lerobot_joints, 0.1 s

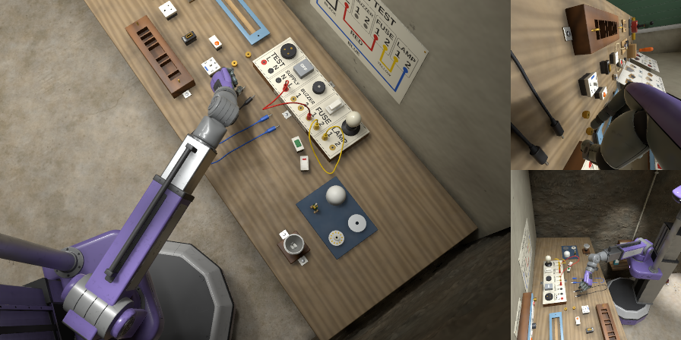R joints -36 98 111 33 -56 -99, 598 489 76, 62 23 -75, -37 93 -2, 5, tips 15 31 122, 16 65 122, 6 36 87, -9 31 79, -18 32 70. Torso joints 461. Base. Camera 478 -188 1391, 6 29 -96, 93 -37 -6
{"j1.pos": -35.7, "j2.pos": 97.7, "j3.pos": 111.4, "j4.pos": 32.7, "j5.pos": -55.8, "j6.pos": -99.2, "grip.pos": 5, "thumb_x.pos": 15.3, "thumb_y.pos": 30.8, "thumb_z.pos": 121.7, "index_x.pos": 15.7, "index_y.pos": 64.8, "index_z.pos": 122.3, "middle_x.pos": 6.3, "middle_y.pos": 36.3, "middle_z.pos": 86.8, "ring_x.pos": -9.1, "ring_y.pos": 31.1, "ring_z.pos": 78.5, "little_x.pos": -17.9, "little_y.pos": 32.2, "little_z.pos": 69.8, "t1.pos": 461.1, "forward.pos": 0.0, "left.pos": 0.0, "turn_left.pos": 0.0}

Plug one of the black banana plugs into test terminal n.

{"j1.pos": -35.6, "j2.pos": 95.6, "j3.pos": 112.9, "j4.pos": 34.3, "j5.pos": -54.5, "j6.pos": -101.2, "grip.pos": 5, "thumb_x.pos": 15.0, "thumb_y.pos": 30.3, "thumb_z.pos": 121.5, "index_x.pos": 15.6, "index_y.pos": 64.8, "index_z.pos": 122.3, "middle_x.pos": 6.4, "middle_y.pos": 36.5, "middle_z.pos": 86.6, "ring_x.pos": -9.1, "ring_y.pos": 30.9, "ring_z.pos": 77.5, "little_x.pos": -17.5, "little_y.pos": 32.0, "little_z.pos": 70.8, "t1.pos": 461.1, "forward.pos": 0.1, "left.pos": 0.1, "turn_left.pos": 0.0}
